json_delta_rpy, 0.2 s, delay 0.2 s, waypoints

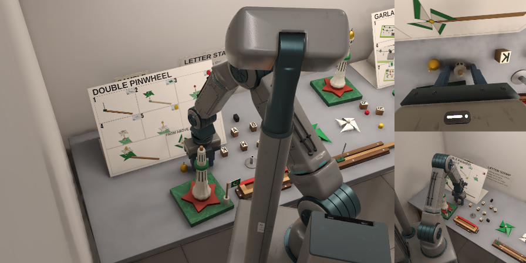R 348 365 17, 0 -1 -100, 57 -82 1, 50. Camera -605 160 1116, 70 16 -70, 22 -98 -1

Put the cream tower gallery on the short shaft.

{"arm": {"position": {"x": 0.7, "y": 0.2, "z": -0.8}, "rotation": {"roll": 0.6, "pitch": 0.3, "yaw": 0.2}, "grip": 0.09}}
